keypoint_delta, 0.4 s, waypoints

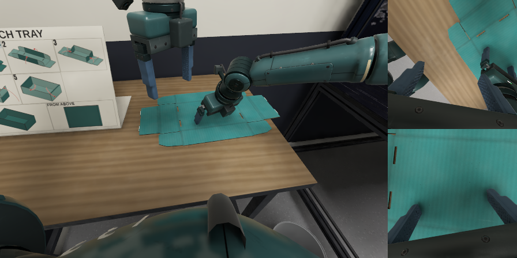R 64 359 418, -20 90 37, 88 0 48, 110. L -47 165 297, -1 100 -3, 63 4 78, 90. Base. Head 8 46. Camera 1177, 0 72 70, 100 0 0

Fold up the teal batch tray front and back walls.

R503503459499502499506498505 L486547522470501516534499480 B499500500
